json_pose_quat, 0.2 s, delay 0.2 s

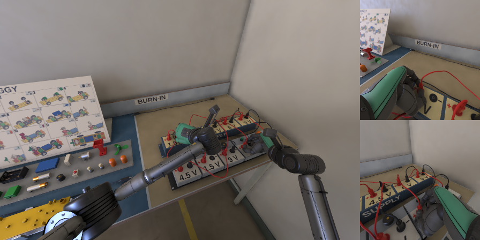R 507 -269 39, 40 48 -78, 82 -57 6, 1, tips 18 35 106, 19 57 108, 7 45 62, -10 43 56, -22 42 50. L 570 -40 54, 58 -23 -78, -43 -90 -5, 1, tips 19 -35 107, 19 -57 109, 6 -45 63, -10 -43 56, -22 -42 51. Base. Head 0 31. Camera 158 1 473, 77 0 -64, 0 -100 0
{"right": {"position": [0.507, -0.269, 0.039], "rotation": [0.127, -0.832, -0.445, -0.306], "gripper": 0.001, "thumb": [0.018, 0.035, 0.106], "index": [0.019, 0.057, 0.108], "middle": [0.007, 0.045, 0.062], "ring": [-0.010, 0.043, 0.056], "little": [-0.022, 0.042, 0.050]}, "left": {"position": [0.570, -0.040, 0.054], "rotation": [0.050, 0.918, -0.216, 0.330], "gripper": 0.001, "thumb": [0.019, -0.035, 0.107], "index": [0.019, -0.057, 0.109], "middle": [0.006, -0.045, 0.063], "ring": [-0.010, -0.043, 0.056], "little": [-0.022, -0.042, 0.051]}, "base": [0.000, 0.000, 0.000], "head": [0.001, 0.540]}

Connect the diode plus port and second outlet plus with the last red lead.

{"right": {"position": [0.507, -0.269, 0.028], "rotation": [0.131, -0.834, -0.444, -0.301], "gripper": 0.000, "thumb": [0.021, 0.062, 0.088], "index": [0.025, 0.032, 0.087], "middle": [0.007, 0.046, 0.061]}, "left": {"position": [0.571, -0.041, 0.040], "rotation": [0.048, 0.924, -0.218, 0.311], "gripper": 0.000, "thumb": [0.022, -0.062, 0.087], "index": [0.025, -0.031, 0.087], "ring": [-0.010, -0.043, 0.055]}}
